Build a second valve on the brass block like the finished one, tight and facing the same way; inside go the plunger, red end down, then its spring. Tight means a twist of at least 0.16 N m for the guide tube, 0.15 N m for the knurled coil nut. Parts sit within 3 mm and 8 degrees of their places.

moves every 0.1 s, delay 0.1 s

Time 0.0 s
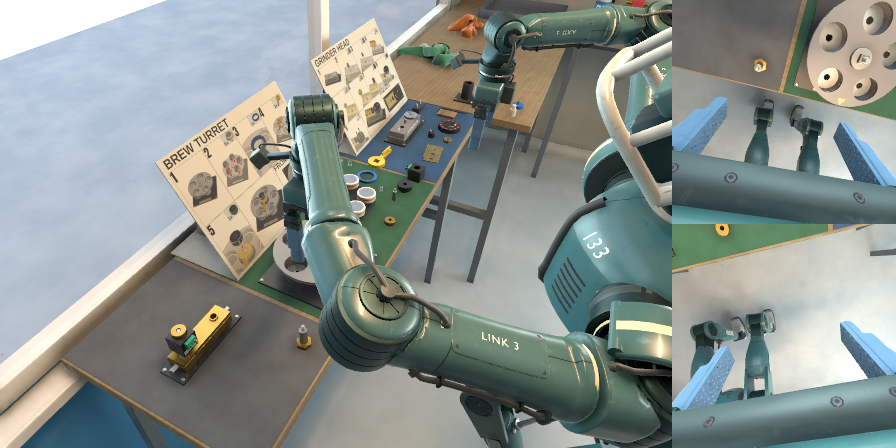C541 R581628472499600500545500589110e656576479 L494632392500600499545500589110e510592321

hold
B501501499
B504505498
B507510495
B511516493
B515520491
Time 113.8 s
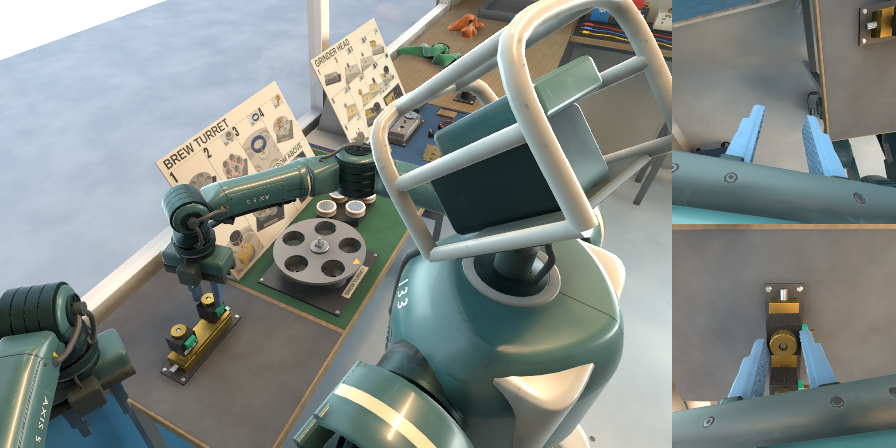C541 R443668390498600500599502483033e512618422 L426651324500600499580501561041e445607252

R500499500500484500500
hold
R500500500500500500483
hold
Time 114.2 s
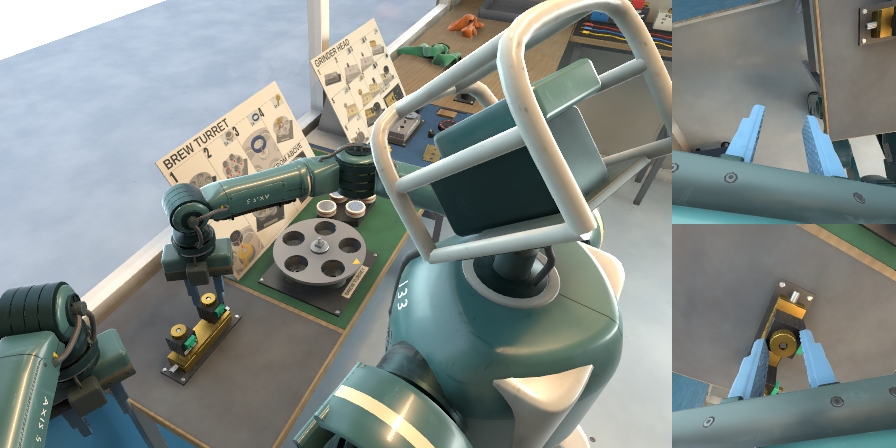C541 R443668390498600499599502517033e512618422 L426651324500600499580501561041e445608252

hold
hold
R501500500500502499500
R500500500500519499500
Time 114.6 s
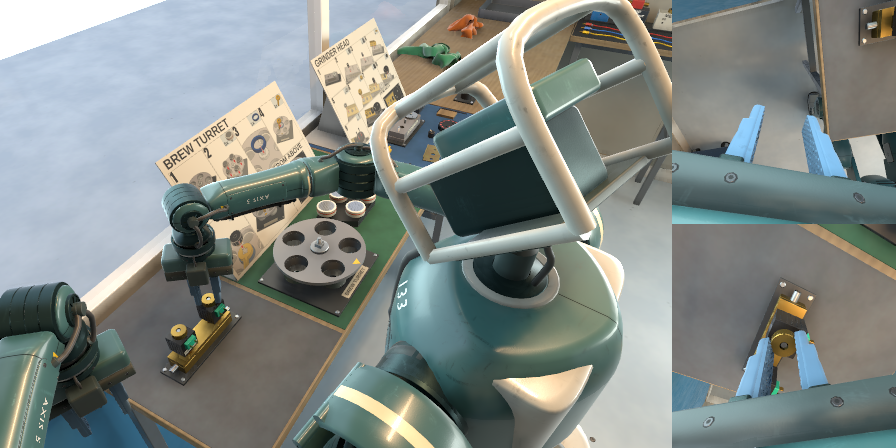C541 R443668390498600499599502517023e512618422 L426651324500600499580501561041e445608252

R500500500500540500492
R501500500500553500500
R500501500499556500500
R500501500499556500500
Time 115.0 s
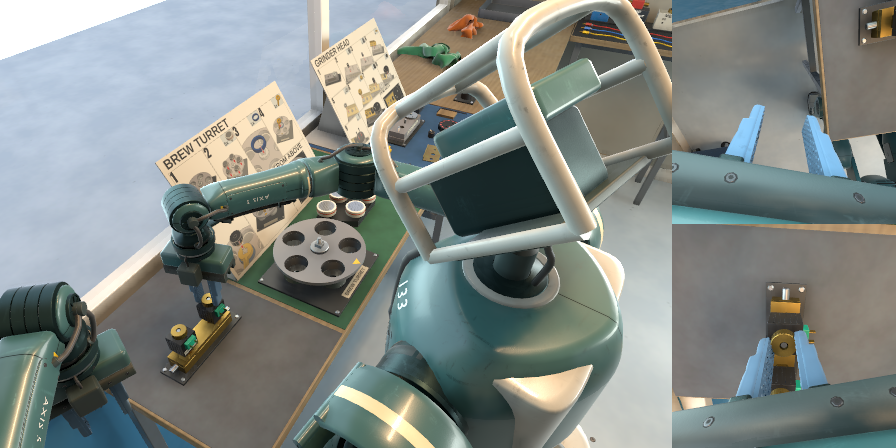C541 R443668390498600500595502469023e512618421 L426651324500600499580501561041e445608252

R500501500499556500500
R500501500499557500500
R500501500499557500500e501506500
R500501500499557500500
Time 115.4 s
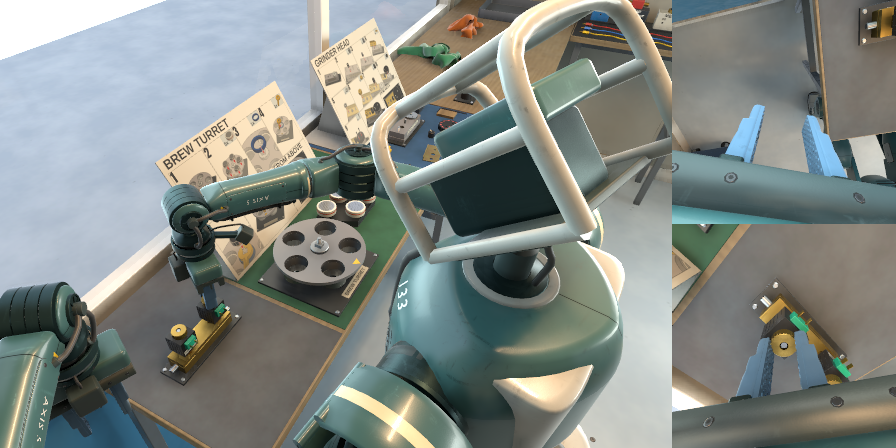C541 R443668390498600500543501410023e512618421 L426651324500600499580501561041e445608252

R500501500499556500500
R500501500499556500500
R500501500499557500500
R500500500499557500500
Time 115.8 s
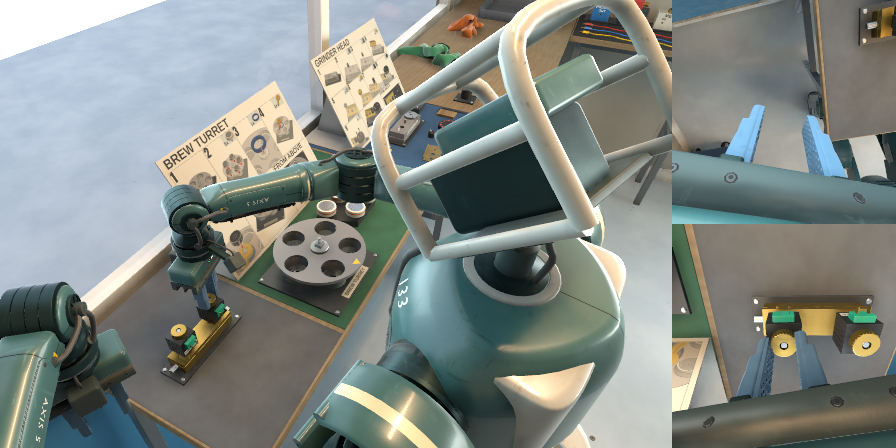C541 R443668390498600501464500407023e512620421 L426651324500600499580501561041e445607252

R500500500499557500500
R500500500499557501500
R500500500499557501500
R500500500499557501500
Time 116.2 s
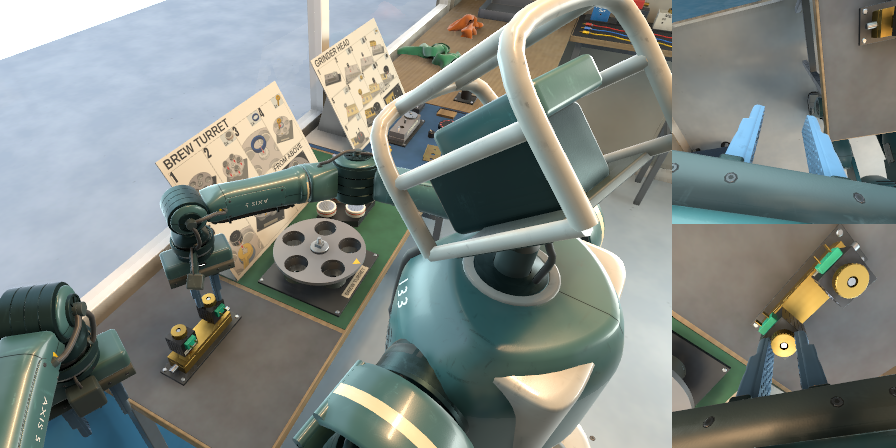C541 R443668390499600501407499463023e511621420 L426651324500600499580501561041e445607252

R501500500499556500500
R501500500499546500500
R501500500499533500500
R501500500500521500500
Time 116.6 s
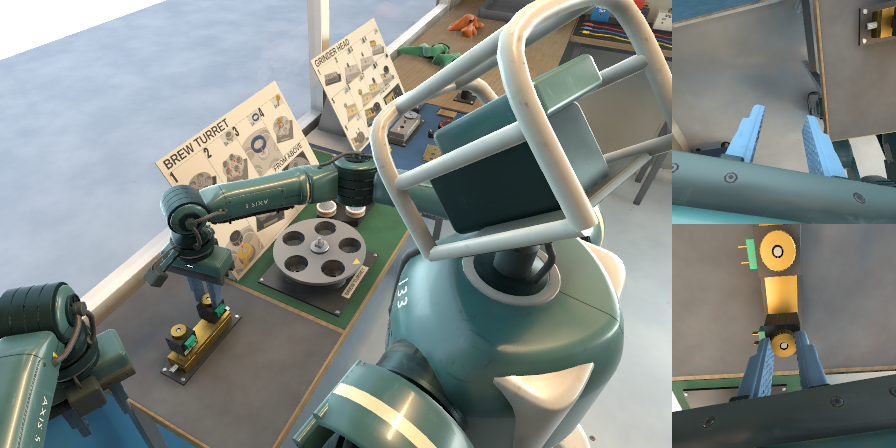C541 R443668390499600501407499538023e511622420 L426651324500600499580501561041e445607252

R501500500500514500500
R501500500500508500500
hold
hold
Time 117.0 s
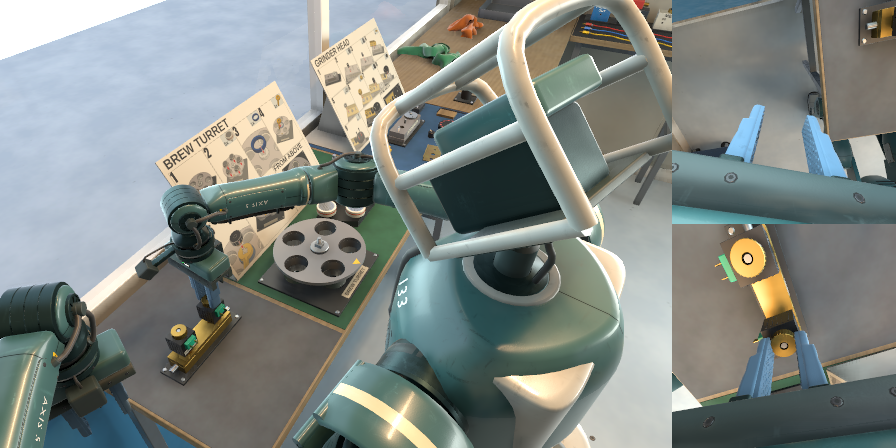C541 R443668390499600500419499558023e511622420 L426651324500600499580501561041e445607252

R501500500500500500514
R501500500500500500510
hold
hold
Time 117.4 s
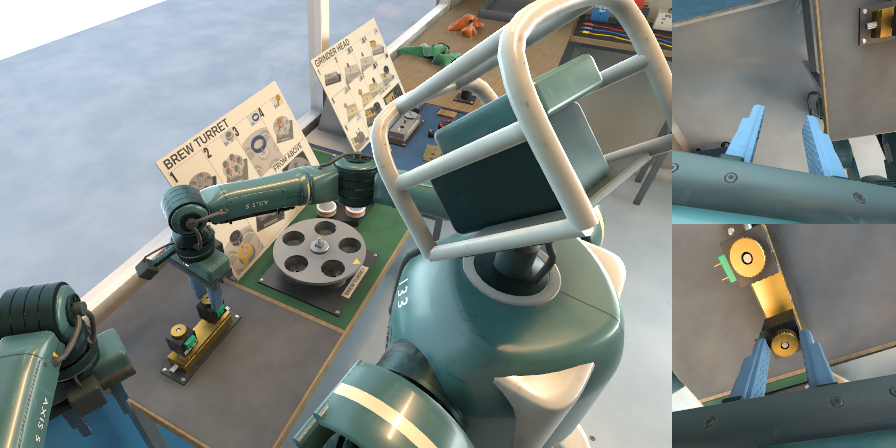C541 R443668390499600500419499559033e512622420 L426651324500600499580501561041e445607252

R499500500500498500500
R499500500500482500500
R500500500500461500500
R500500500500449500500
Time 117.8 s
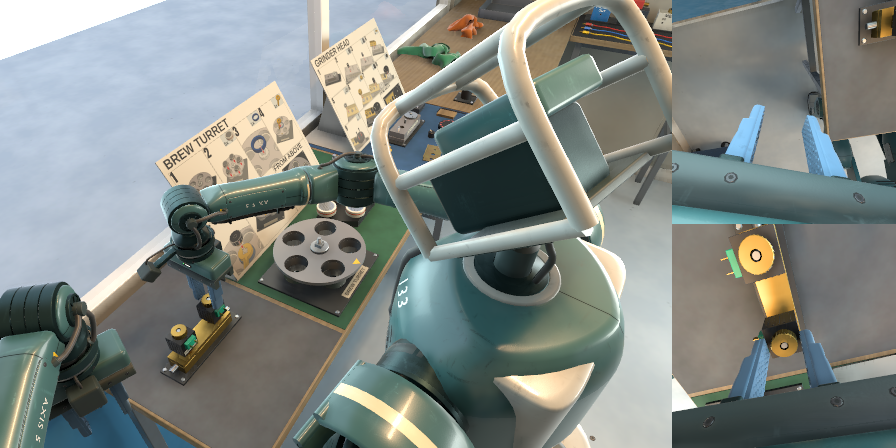C541 R443668390499600500410499544033e511622420 L426651324500600499580501561041e445607252

R500501500501448500500
R500501500501463500500
R500500500500484500500
hold
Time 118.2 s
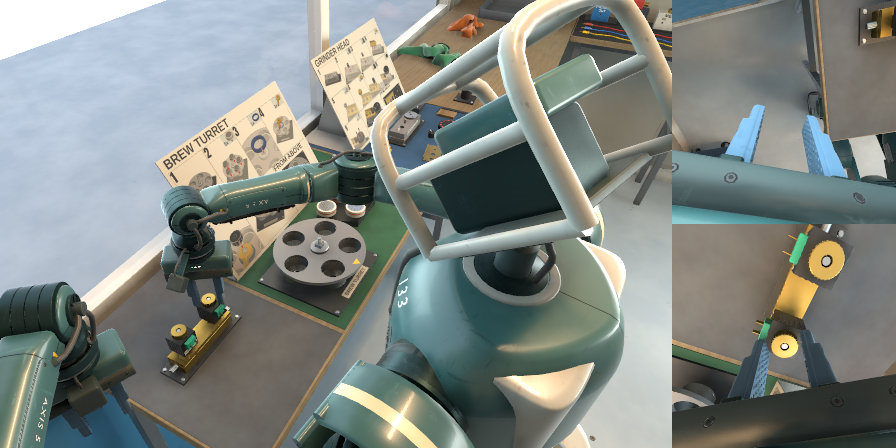C541 R443668390499600501401499484033e512621421 L426651324500600499580501561041e445607252

R500500500500500500483
R500500500
hold
hold
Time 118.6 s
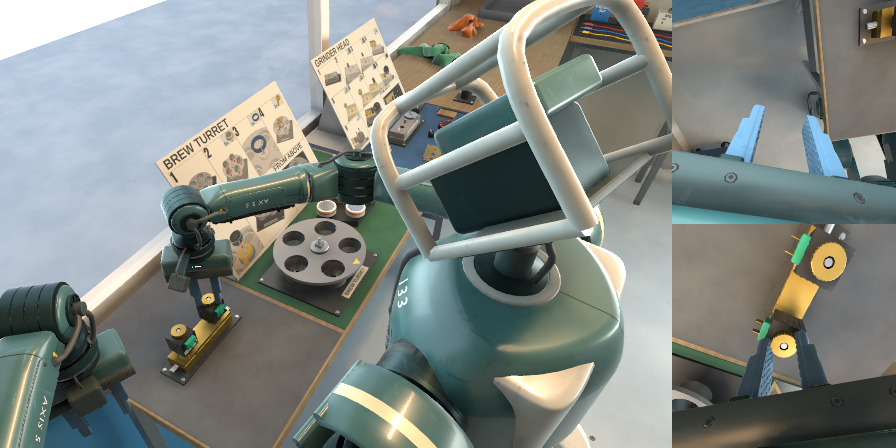C541 R443668390499600501401499483023e512621421 L426651324500600499580501561041e445607252

R501500500500501500500
R501500500500510500492
R500500500500520500500
R500500500500521500500
R501500500500515500500
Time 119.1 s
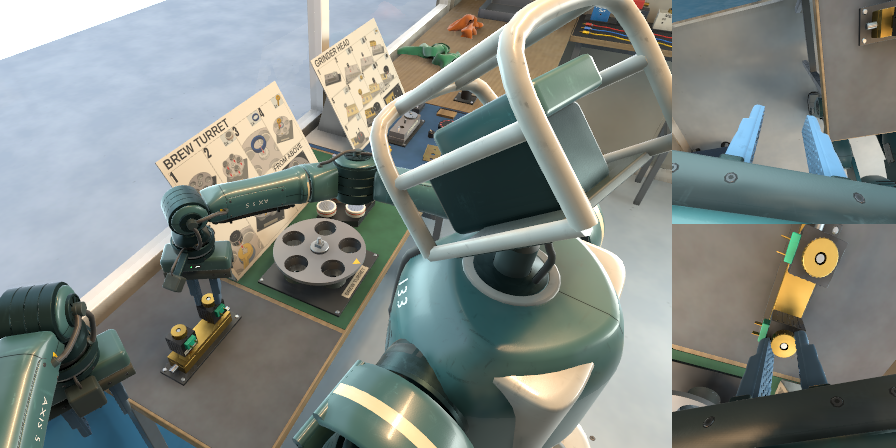C541 R443668390499600501400499496023e512621421 L426651324500600499580501561041e445607252

R501500500500508500500
R501500500500504500500
hold
hold
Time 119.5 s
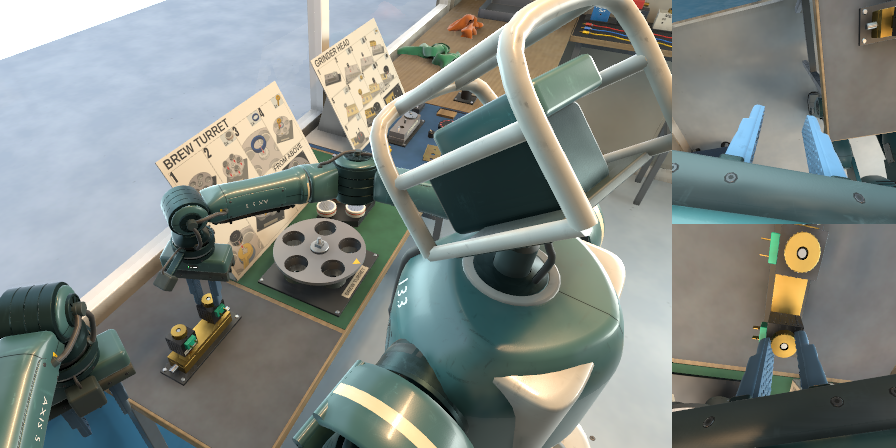C541 R443668390499600501401499510023e512621421 L426651324500600499580501561041e445607252

R500500500500501500516
hold
hold
R500500500
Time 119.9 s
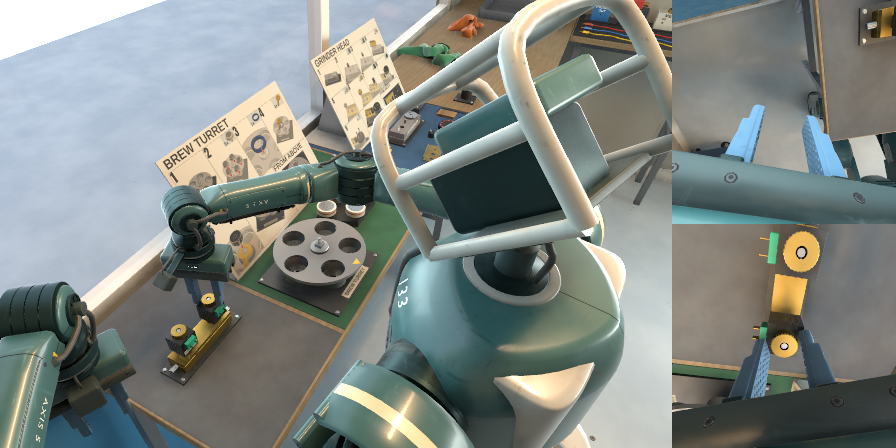C541 R443668390499600501401499511036e512621421 L426651324500600499580501561041e445607252

R500496500e499502499
R501488500
R503478499500500499509
R508466496
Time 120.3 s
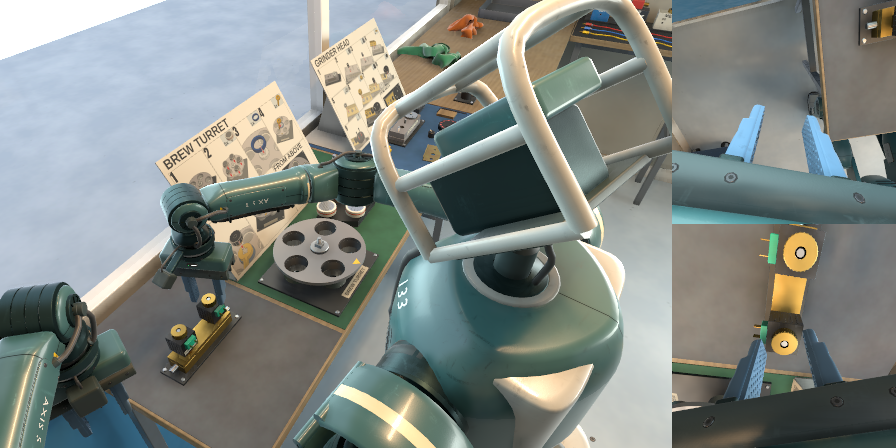C541 R443666390499600501401499511039e511621420 L426652324500600499580501561041e445608252

R513461493499499500517
R515462492e504472508
R513469493500499500521e505471506
R510477495e503478503
